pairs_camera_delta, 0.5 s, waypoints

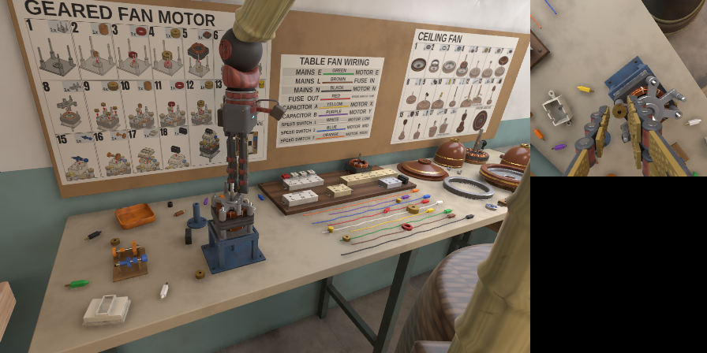R -56 10 673, -4 91 41, -20 39 -90, 25. Camera 459, 4 -91 -41

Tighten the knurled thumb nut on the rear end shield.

position x=+0 y=-5 z=-2 rotation rx=+2.4 ry=-60.9 rz=-27.1
